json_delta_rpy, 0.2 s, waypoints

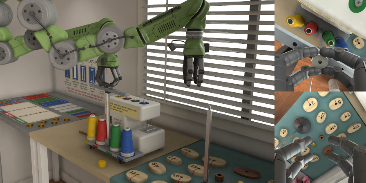R 464 -588 391, 0 0 -100, 66 75 0, 30, tips 19 -23 147, 18 23 146, -18 23 146, -18 -23 146. L 402 -182 312, 0 0 -100, 44 -90 0, 2, tips 19 6 130, 18 -12 133, -18 -4 130, -18 9 131. Base. Camera -457 -1275 606, 67 71 -22, 73 -69 1

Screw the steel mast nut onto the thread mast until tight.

{"right": {"position": {"x": 0.1, "y": 0.2, "z": 0.0}, "rotation": {"roll": 0.0, "pitch": 0.1, "yaw": 0.0}, "grip": 0.24, "index": {"index_x": 0.0, "index_y": 0.4, "index_z": -0.3}, "middle": {"middle_x": 0.0, "middle_y": -0.1, "middle_z": 0.1}, "ring": {"ring_x": 0.0, "ring_y": -0.2, "ring_z": -0.3}}, "left": {"position": {"x": 0.3, "y": -0.3, "z": -0.7}, "rotation": {"roll": 0.0, "pitch": 0.1, "yaw": -12.0}, "grip": 0.00, "thumb": {"thumb_x": -0.9, "thumb_y": 2.2, "thumb_z": 0.3}, "index": {"index_x": 0.0, "index_y": 7.0, "index_z": -3.0}, "middle": {"middle_x": 0.0, "middle_y": -1.0, "middle_z": 0.0}, "ring": {"ring_x": 0.0, "ring_y": -4.0, "ring_z": -1.0}}, "base": {"forward": 0.0, "left": -0.1, "turn_left": 0.0}}
